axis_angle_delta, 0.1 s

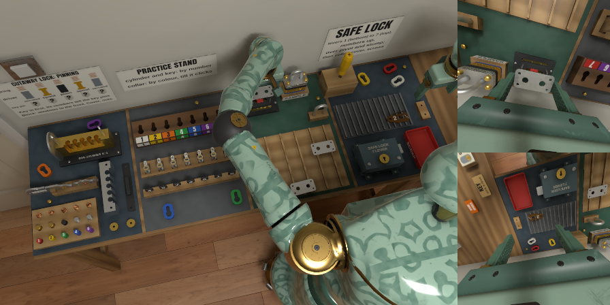R 421 -240 248, 0 -1 -100, 0 100 -1, 84. L 600 200 107, 1 -1 -100, 0 100 -1, 75. Base. Camera -15 434 1258, 35 -7 -93, -21 -98 0

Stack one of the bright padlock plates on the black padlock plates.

right position: 0.0 0.0 0.0
left position: 0.0 0.0 -0.4; gripper: 6.6
base: 0.0 0.0 0.0
